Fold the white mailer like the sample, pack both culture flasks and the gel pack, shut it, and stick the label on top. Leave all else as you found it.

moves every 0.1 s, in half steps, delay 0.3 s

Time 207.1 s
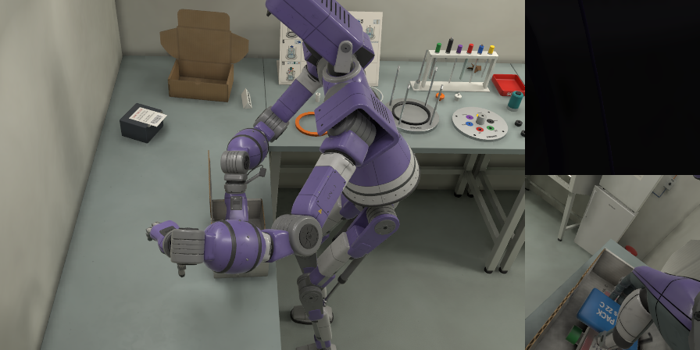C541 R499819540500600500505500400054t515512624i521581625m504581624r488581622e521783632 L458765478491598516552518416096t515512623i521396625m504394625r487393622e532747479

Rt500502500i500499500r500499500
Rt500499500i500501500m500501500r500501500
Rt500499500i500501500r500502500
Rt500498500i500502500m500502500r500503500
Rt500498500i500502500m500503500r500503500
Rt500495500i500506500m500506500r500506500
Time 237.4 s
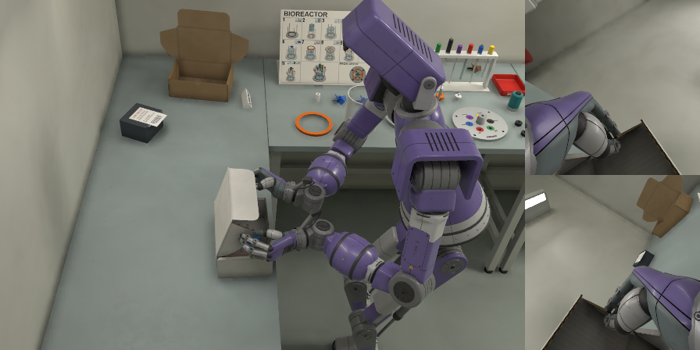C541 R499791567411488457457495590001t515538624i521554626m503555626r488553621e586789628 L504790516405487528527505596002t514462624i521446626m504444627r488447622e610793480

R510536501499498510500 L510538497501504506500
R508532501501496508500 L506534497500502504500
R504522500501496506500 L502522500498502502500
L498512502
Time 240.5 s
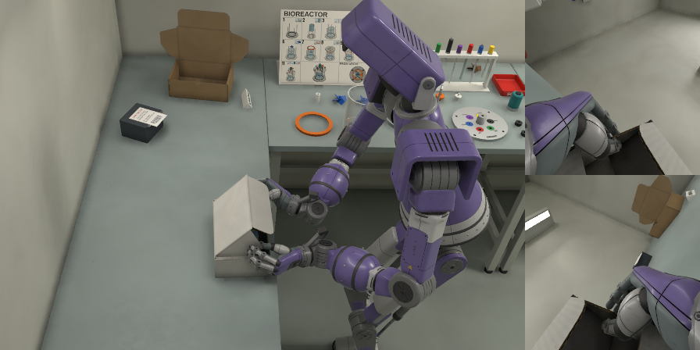C541 R504801570413477457458491590020t515529624i521564626m503563625r488563621e589790625 L509800514407477529527509596000t515462624i521447625m503446625r487447622e610793480

Rr499501500
Li499509497m501507496r500502499
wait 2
R508502503500498500500t500497500i500504500m501504500r500504500
R533502509502494498500t500496500
R556502517502494498500t500497500m500503500
R561500529502494498500t500493500i500506500m500507500r500506500
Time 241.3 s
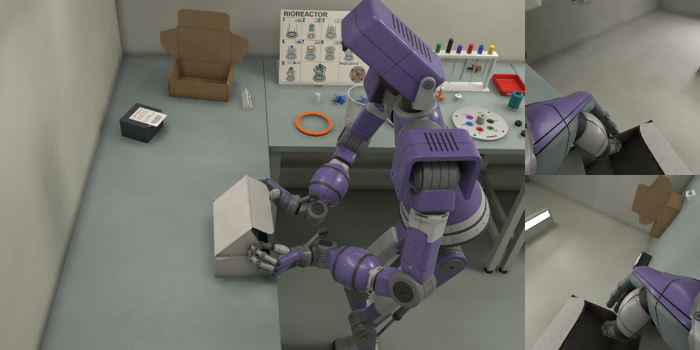C541 R504800570413477457458491590022t515528624i521565626m503565626r487566622e589790625 L509800514407477529527509596000t515462624i520447626m504447625r487447622e610793480

R550496544504492496500t500489500i500511500m500512500r500511500
R528488566509482493500t500484500i500515500m500515500r501513500e516448597
R505482578513474489500t500483500i500517500m500516500r501515500e502424614
R490472565515470487500t500482500i500517500m500517500r500517500e493416607 Li500509496r500501500
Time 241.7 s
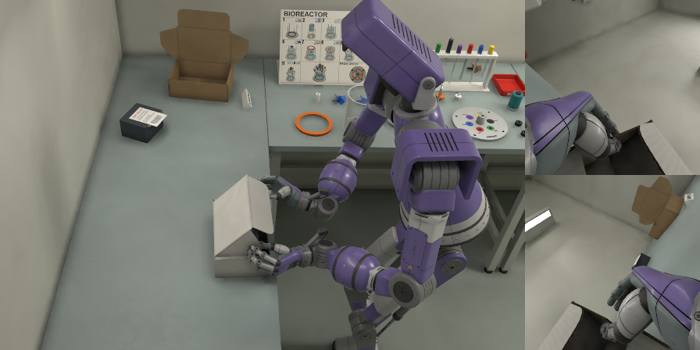C541 R513801573414479454455491589032t515523624i521571626m504570626r487571622e596789632 L509800514407477529527509596000t515462624i520447626m504447625r487447622e610793480

R481462538515470485500t500487500i500513500m500513500r500514500e487420583
R475456512515472485500r500509499
R470450501513472487500
R469450495513470487500r500501500
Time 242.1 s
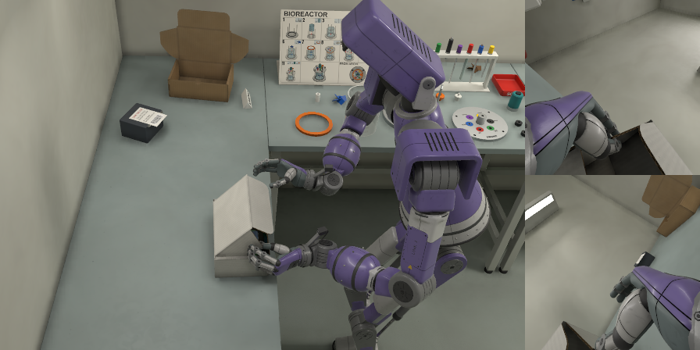C541 R516797587422490438439488579074t515503625i521592626m504591626r488590622e597775654 L509800514407477529527509596000t515462624i521447626m504447625r487447622e610793480

R469448493515470485500
R471452488515472485500
R474458480513474487500
R477468468511478489500
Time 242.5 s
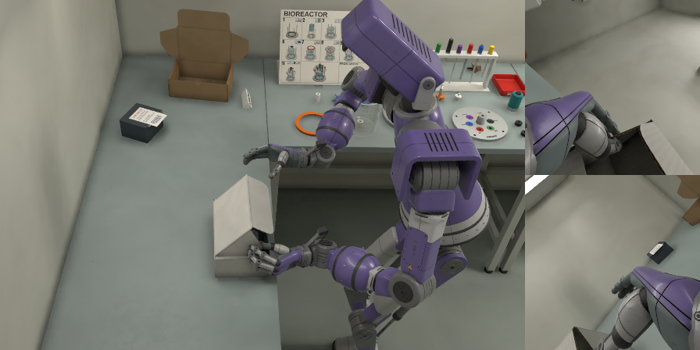C541 R511788587437505423423488562088t515495624i521599626m504598626r488599621e593760665 L509801514407477529527509596000t516462624i522447625m504447625r487447622e610793480

R482478453509480491500
R487488439509484493500
R490496433508488495500
R492502430506490495500
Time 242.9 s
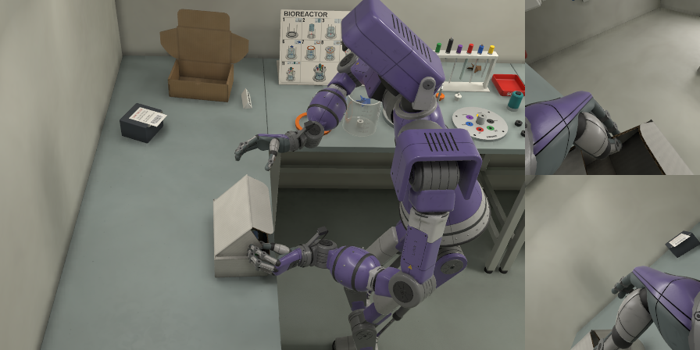C541 R506779582454518413411491545088t515495624i521599626m504598626r488599622e589750670 L509801514407477529527509596000t516462624i522447625m504447625r487447622e610793480

R493506436504494496500
R495510442502496498500
R498516454 Lt501485494r500502499
R498524474
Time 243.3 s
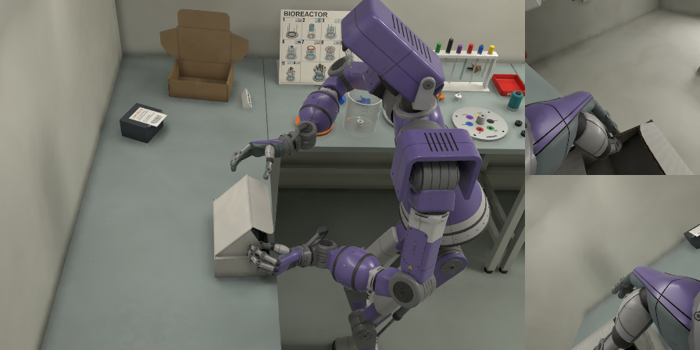C541 R504778568464525410407493536088t515495624i521599626m504598626r488599622e581754665 L509801514407477529527509596000t516462624i522447625m504447625r487447622e610793480

R499528492502500504500
R506528499505500514500
R512524501508500519500t500503500i500498500m500497500r500497500e517522492
R510516501506500518500t500504500i500497500m500496500r500496500e512514495
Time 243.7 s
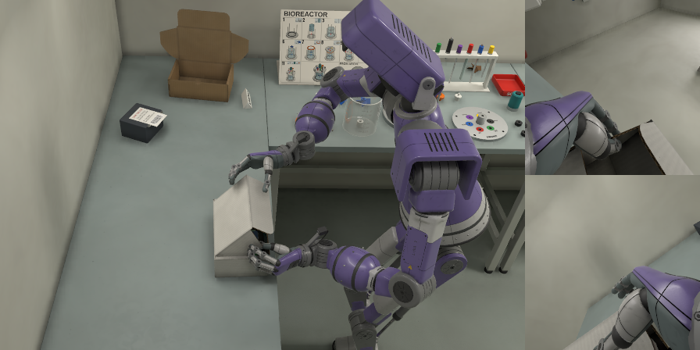C541 R504781559466526410406493534088t515495624i521599626m504598626r488599622e576760659 L509801514407477529527509596000t515462624i522448625m504447625r487447622e610793480

R506510499503500512500t500503500
R502506500i500501500m500500499r499500500
Rt499509501i500497501m500498500r499499500
Rt499515501i500492501m500496500r500498500
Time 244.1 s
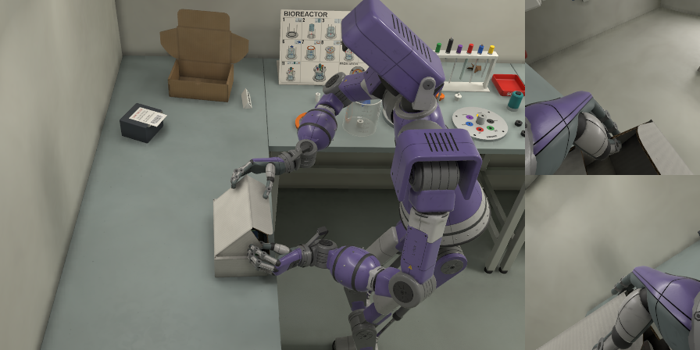C541 R505786559463525411408481533083t516498625i521596626m504596626r488597622e578764657 L509801514407477529527509596000t515462624i522448625m504447625r487447622e610793480

Rt499515500
Rt500509500m500497500
Rt499501500i500499499m500499500
Rt499497500i500500499m500501500 Lt502486495i499508497m501506497
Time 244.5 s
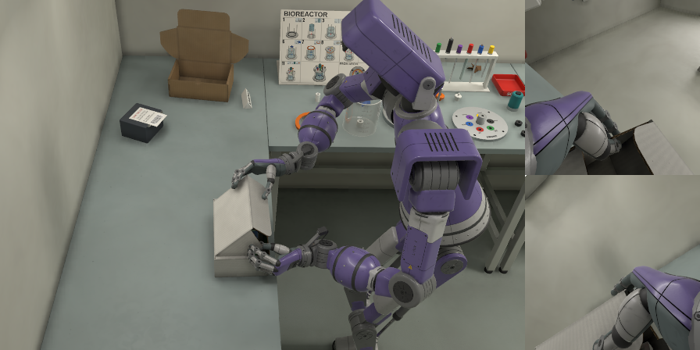C541 R506787559462525411408479533073t516505625i521593627m504593625r488598621e579765657 L509801514407477529528509596000t515462624i522448625m504447625r487447622e610793480

R500502500502502502500t499497500i500501499 Lt501494498i499504499m500503499r500501500
R498504500503502506500t499495500i500502500r499496500 Lt500501500i500499500m499500500r500499500
R498504500503500510500t499493499i500503500r499495500 Lt500501500m500499500
R496504500503500510500t499495499i500501500m500499500r499499500 Lt500501500i500498500m500498500r500498500
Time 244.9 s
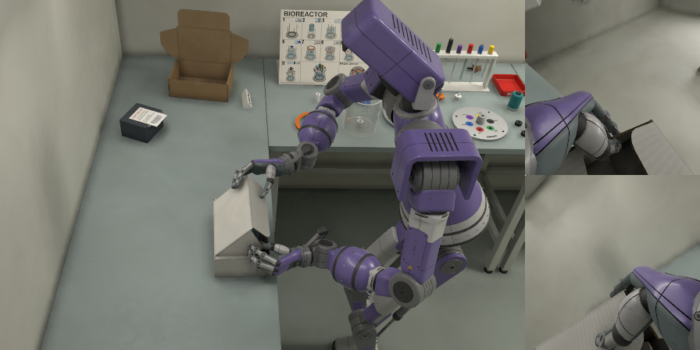C541 R506787559462525411408479533064t516510625i521588626m504591625r489598621e579765657 L509801515407477529528509596000t515462624i522448625m504447625r487447622e610793480

R498506500503500510500t499501500i500499500r500498501 Lt500502500i500498500m500498500r500497500
R498506500503500510500t499510500i500494500m500497500r500497501 Lt500504500i500496500m500496500r500496500
R498504498505500510500t499518499i500490500m500494499 L514502497t500509500i500488499m500489500r500489499
R496502498505500508500t499519498i500490499m500494499 L533504489t500507500i500489500r500489500
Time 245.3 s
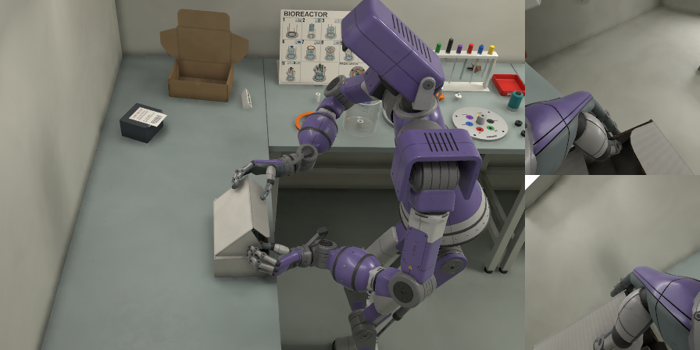C541 R505787559460525412410473533072t516504625i521591626m504591625r488595621e579766656 L509801515407478529528509596003t515464624i522446625m504445625r487446622e611793480

R498504500503500508500t499517498i500490499m500492500 L553504481500502500500r501492500
R500506500503500510500t499510498i500493499m500492500r500499500 L562500479500504500500
R502510500505500512500t499504499i500497500m500494500r500498500 L568494470498508500500i499500500
R504512500505500516500t498498500i500501500r499493500 L569486460498512502500
